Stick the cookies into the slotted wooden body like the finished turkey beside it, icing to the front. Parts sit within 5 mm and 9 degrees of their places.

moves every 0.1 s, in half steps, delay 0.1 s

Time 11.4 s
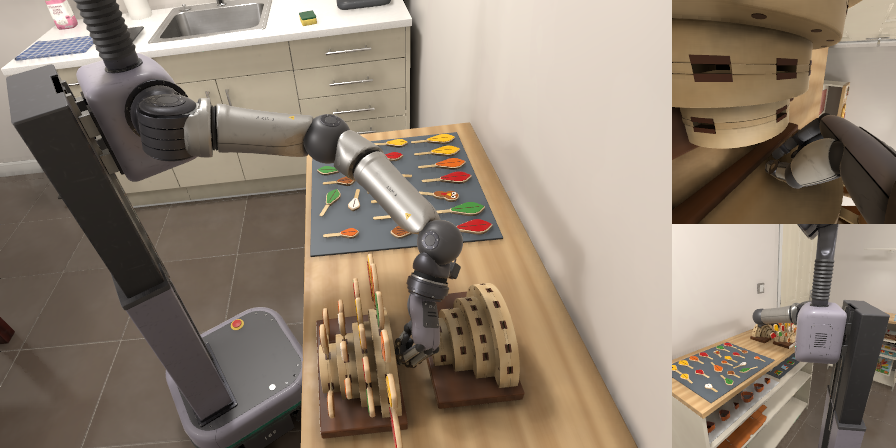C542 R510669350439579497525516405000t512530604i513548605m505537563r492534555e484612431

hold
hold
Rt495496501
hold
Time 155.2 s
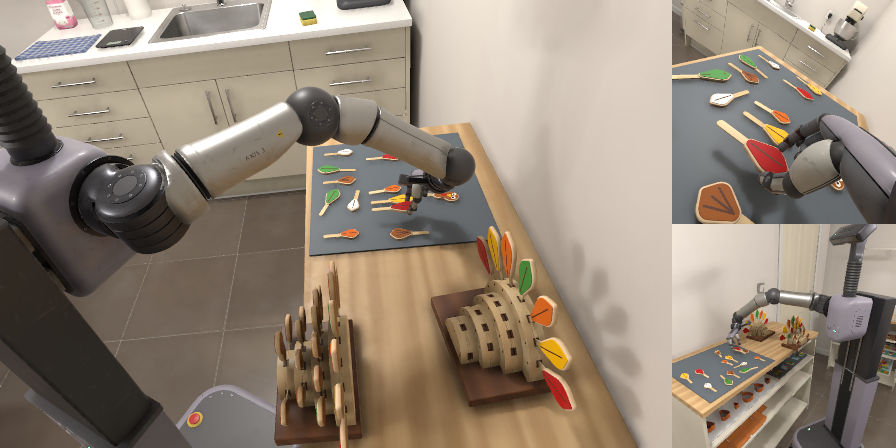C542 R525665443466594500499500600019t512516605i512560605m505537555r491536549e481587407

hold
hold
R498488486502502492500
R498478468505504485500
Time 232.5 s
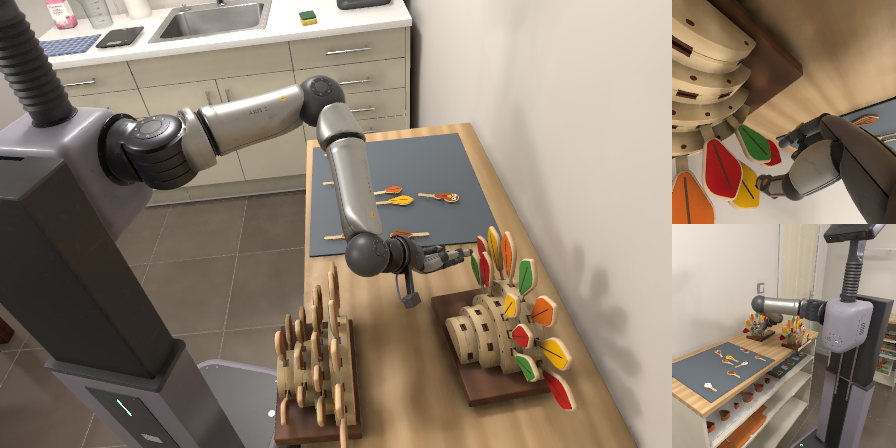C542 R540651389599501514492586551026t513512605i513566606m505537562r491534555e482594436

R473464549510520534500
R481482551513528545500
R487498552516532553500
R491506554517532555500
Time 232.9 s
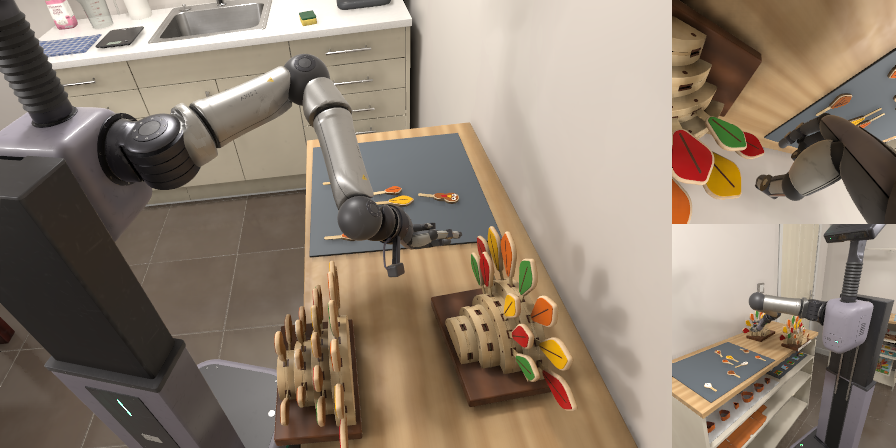C542 R537648396597523502480579558027t513512605i513566606m505537562r491534555e475587447

R488510559517532555500
R486512567517534555500
R484514572514534556500
R481516578514534556500
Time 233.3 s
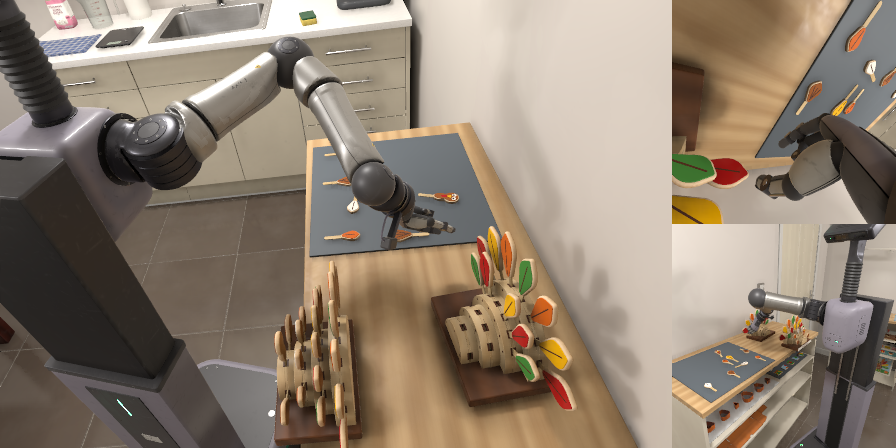C542 R534651406585552489469565570027t513512605i513566606m505537562r491534555e469582453

R481516582516534557500
R481516587516534557500
R480516589516534557500
R479516590516534557500
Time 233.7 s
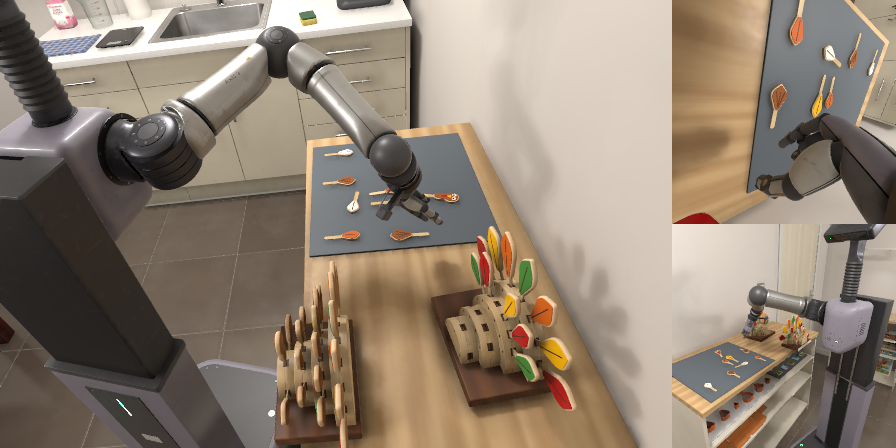C542 R531655419561577481465548581027t513512605i513566606m505537562r491534555e465579456

R480514593516534557500
R482512594517534555500
R483510592517534555500
R486510591519534556500
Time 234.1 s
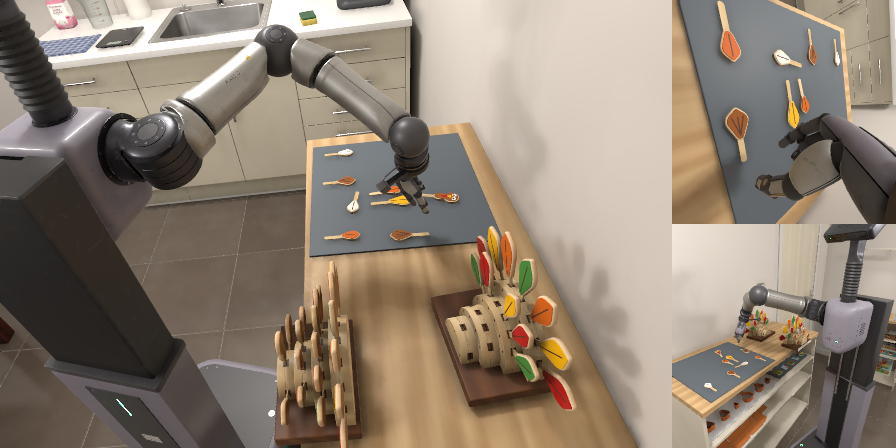C542 R527658434531593480469529590027t513512605i513566606m505537562r491534555e466579456

R487508588518534558500
R490506587518534558500
R494504582516534557500
R497504577517534555500
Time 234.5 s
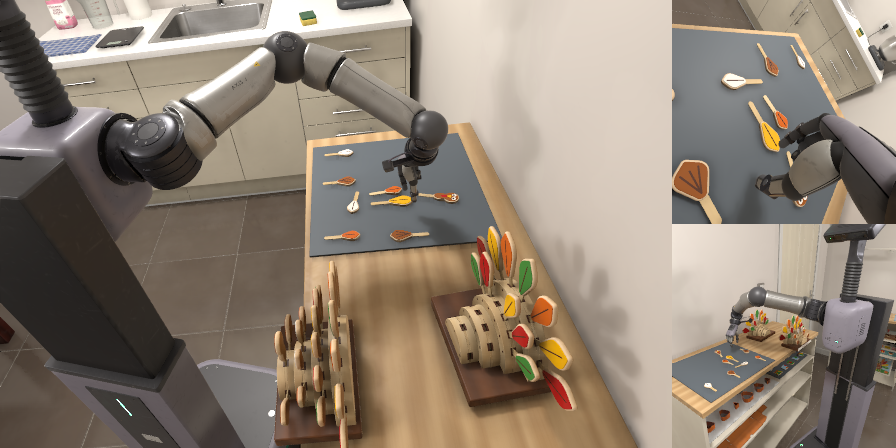C542 R525659449496599487480512597027t513512605i513566606m505537562r491534555e470582452

R501508570515532550500
R502514559513528545500
R503524544509520531500
R499532529506512519500
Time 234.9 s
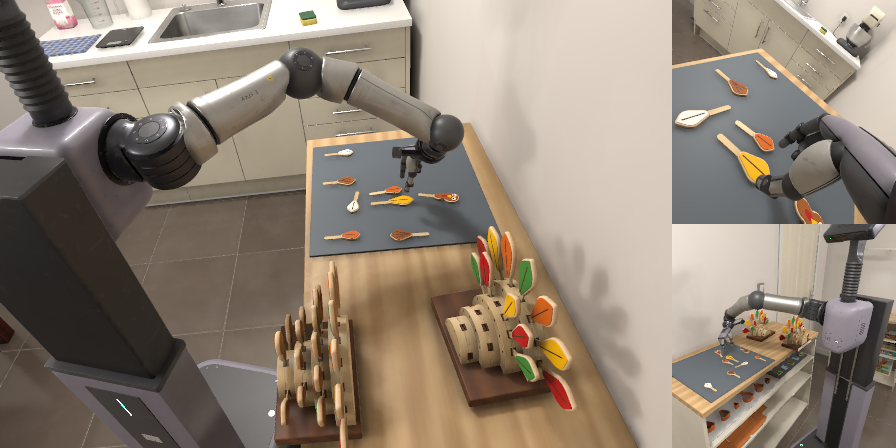C542 R524662459469595497494502600027t513512605i513566606m505537562r491534555e476588446

R499526515
hold
hold
hold
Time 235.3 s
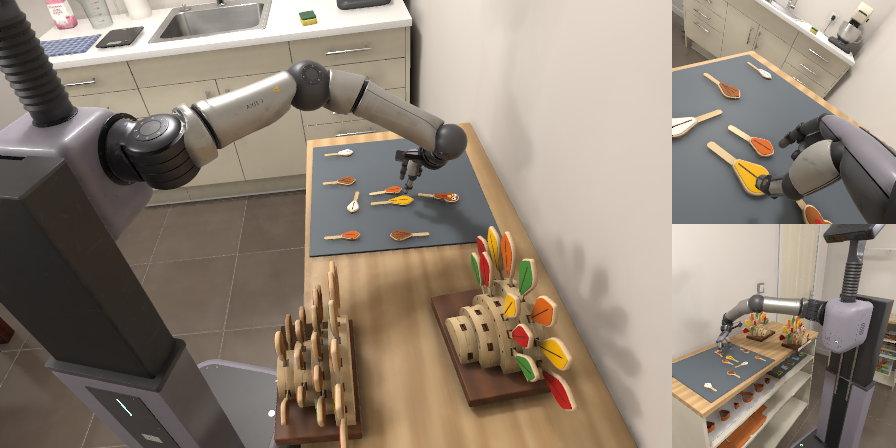C542 R524665462466594499496500600027t513512605i513566606m505537562r491534555e478591444

hold
hold
hold
R496498498
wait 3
R497518487500504500500t500499500i500501500
R499538479500506500500
R497548479
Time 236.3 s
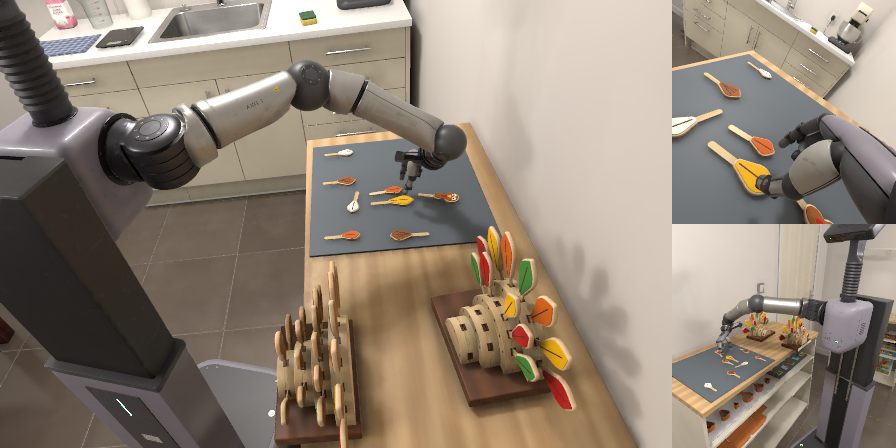C542 R524666461466594499497500600027t513512605i513566606m505537562r491534555e478593444

R500544487
R498532495
R498522499
R497512501
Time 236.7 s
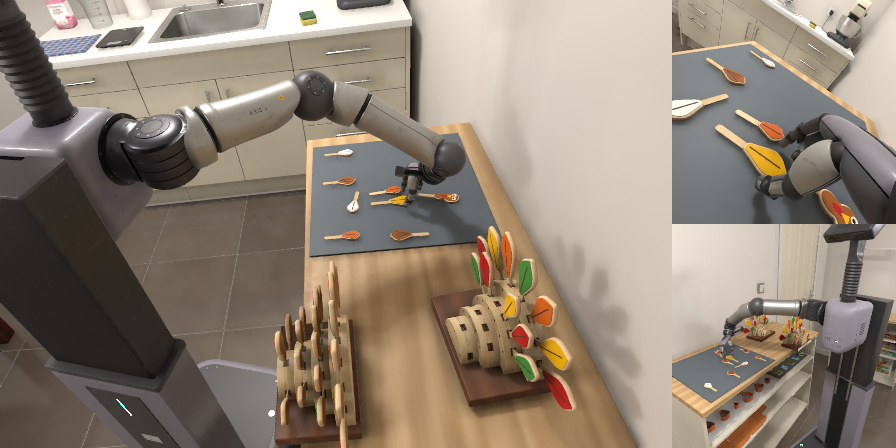C542 R524674459466594500499500600028t513511605i513567606m505537562r491534555e479597442

R498506499
hold
R496500498
hold
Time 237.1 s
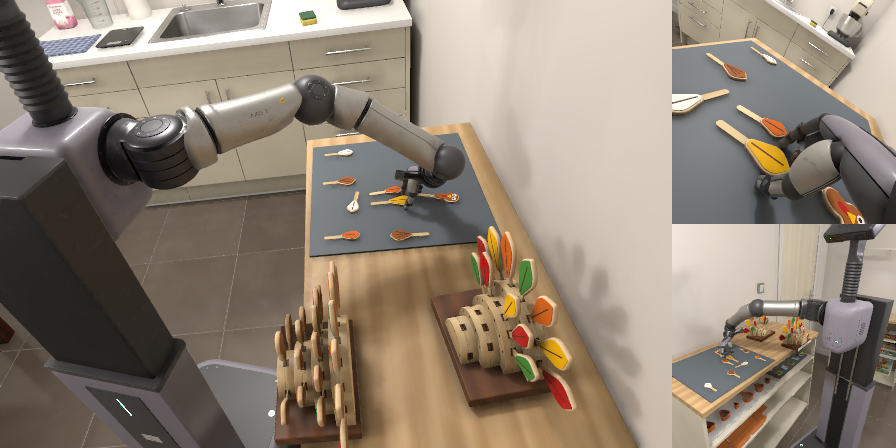C542 R524675458466594500499500600028t513512605i513567606m505537562r491534555e479598442

Rt500505500i500495500
hold
hold
Rt499505500i499495500
Ri500494500
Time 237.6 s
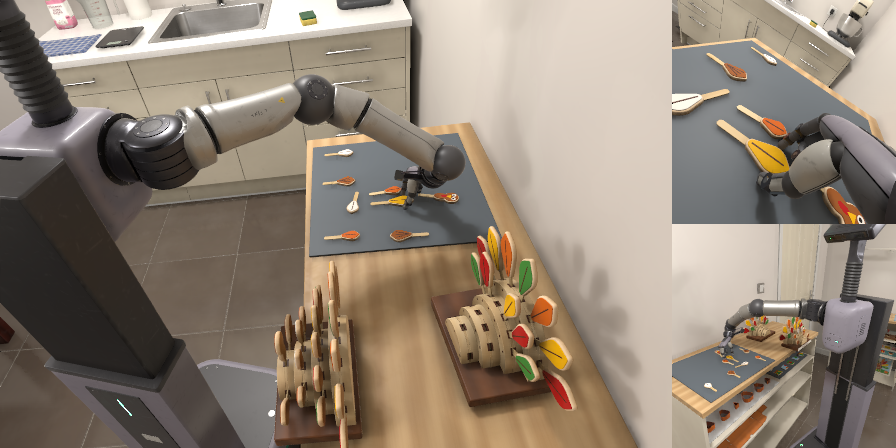C542 R524675458466594500499500600021t513516605i513563606m505537562r491534555e479597442

Rt499505500
Rt500503499
Rt500507498i501492498m500500499r500500499
Rt500512497i501488497m501500497r500500497
hold
